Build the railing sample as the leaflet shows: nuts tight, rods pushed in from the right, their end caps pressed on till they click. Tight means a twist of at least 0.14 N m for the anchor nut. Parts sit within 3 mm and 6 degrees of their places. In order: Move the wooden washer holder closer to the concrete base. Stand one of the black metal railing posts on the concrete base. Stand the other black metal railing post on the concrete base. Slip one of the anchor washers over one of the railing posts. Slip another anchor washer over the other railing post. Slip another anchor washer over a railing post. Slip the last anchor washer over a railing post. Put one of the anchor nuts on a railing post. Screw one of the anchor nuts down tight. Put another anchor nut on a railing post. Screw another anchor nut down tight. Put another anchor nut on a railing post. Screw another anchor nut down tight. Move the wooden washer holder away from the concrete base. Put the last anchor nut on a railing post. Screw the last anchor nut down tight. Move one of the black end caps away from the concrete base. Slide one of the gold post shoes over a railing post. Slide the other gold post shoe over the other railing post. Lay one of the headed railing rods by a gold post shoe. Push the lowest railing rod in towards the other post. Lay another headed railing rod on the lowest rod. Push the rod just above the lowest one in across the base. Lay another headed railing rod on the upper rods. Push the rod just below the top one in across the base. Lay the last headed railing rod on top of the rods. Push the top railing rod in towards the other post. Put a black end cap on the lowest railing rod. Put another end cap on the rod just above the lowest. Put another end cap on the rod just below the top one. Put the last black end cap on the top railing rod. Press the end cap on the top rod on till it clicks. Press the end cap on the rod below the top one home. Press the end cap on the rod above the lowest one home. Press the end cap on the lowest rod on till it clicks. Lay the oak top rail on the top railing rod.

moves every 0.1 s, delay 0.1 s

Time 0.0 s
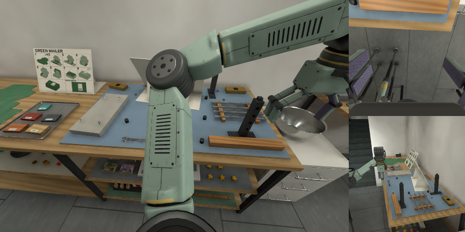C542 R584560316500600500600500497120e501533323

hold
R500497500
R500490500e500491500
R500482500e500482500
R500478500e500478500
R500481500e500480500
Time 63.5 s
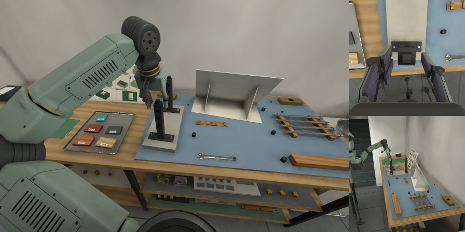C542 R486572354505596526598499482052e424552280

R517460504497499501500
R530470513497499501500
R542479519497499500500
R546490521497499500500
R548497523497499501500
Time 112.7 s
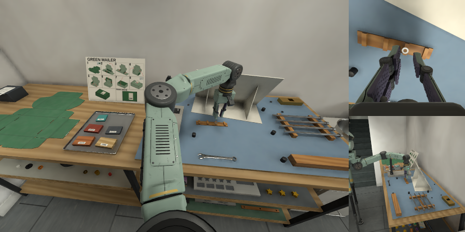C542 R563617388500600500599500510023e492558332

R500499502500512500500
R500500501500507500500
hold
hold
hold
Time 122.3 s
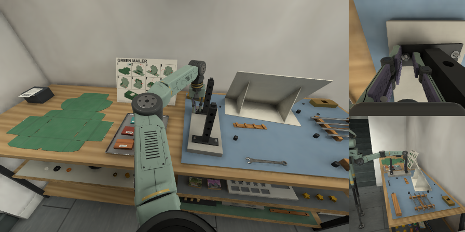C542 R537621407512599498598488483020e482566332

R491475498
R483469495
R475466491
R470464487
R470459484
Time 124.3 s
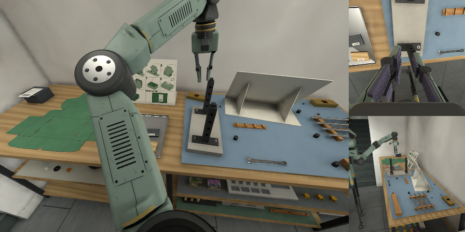C542 R532554373512599498598488483020e469531314

R500500500
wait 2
B500498500
B501495500
B503492500
B504488500
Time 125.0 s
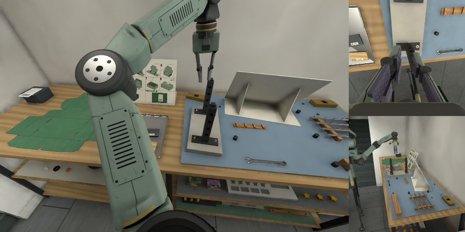C542 R532554372512599498598488483020e469531314

B504485500
B505482500
B506479500
B507476500
B507473499
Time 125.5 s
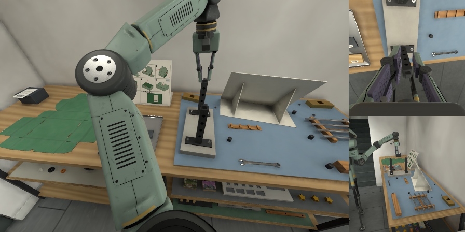C542 R532554372512599498598488483020e469531314

B508471499
B509469500
B510466500
B510464500
B510462500
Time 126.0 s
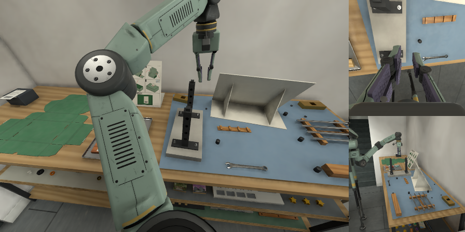C542 R532554372512599498598488483020e469531314

B511461500
B511460499
B512459499
B512456500
B512456500
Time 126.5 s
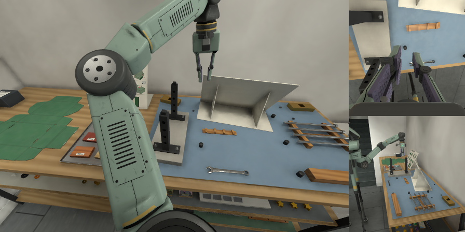C542 R532554372512599498598488483020e469531314

B512456500
B513456500
B513456500
B513455499
B512456499
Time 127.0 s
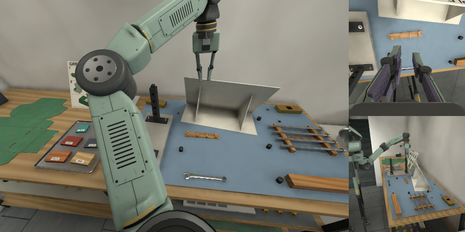C542 R532554372512599498598488483020e469531314

B512457500
B511459500
B511460500
B511461500
B511462500
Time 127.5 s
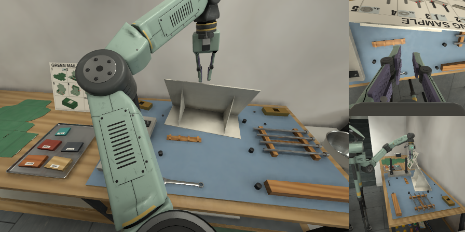C542 R532554372512599498598488483020e469531314

R500500500 B510465499
B509468499
B508470500
B508472500
B507474500
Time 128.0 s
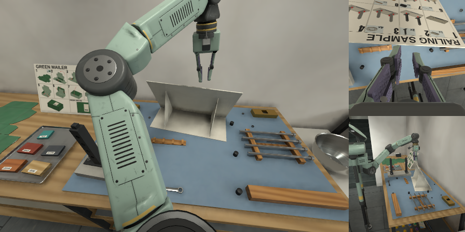C542 R533554372512599498598488483020e469531314

B507477500
B506480500
B504484500
B503487500
B503490500
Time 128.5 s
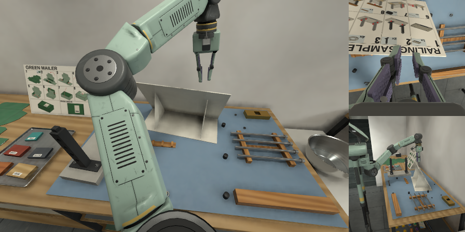C542 R533554372512599498598488483020e469531314

B502493500
hold
hold
hold
hold
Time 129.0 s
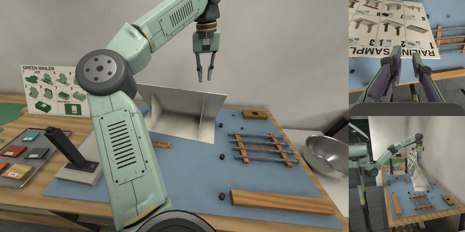C542 R533554372512599498598488483020e469531314

hold
hold
R499500501500499500500
R494501505500495500500
R487501509500490500500
